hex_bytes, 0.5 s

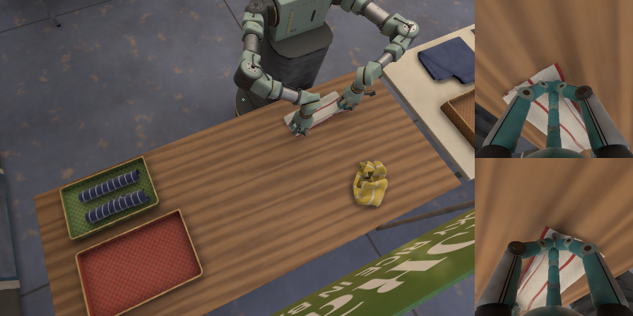R 303 1179 622, 0 100 0, -47 0 88, 2, tips 0 -9 144, 7 7 144, -7 4 144. L 547 1180 753, 0 100 0, 47 0 -88, 0, tips 0 6 147, 3 -4 146, -11 -7 146. Base. Camera 1203, 0 93 37, 100 -1 0

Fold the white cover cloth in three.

800800800800800800B4F80067A8769AC8EF8B66548F88AA800800800800800800B40800A0E883A156C28D564F70A8B5800800800
